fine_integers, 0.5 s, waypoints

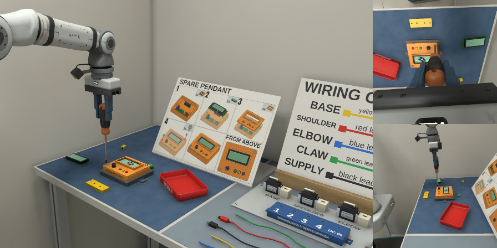R 547 50 203, 0 0 -100, 3 100 0, 31. Camera -247 -787 566, 79 52 -32, 56 -83 2
54662,5024,20331,482,31398,32,3138

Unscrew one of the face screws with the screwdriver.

54729,5000,20218,-17220,26256,33,2169
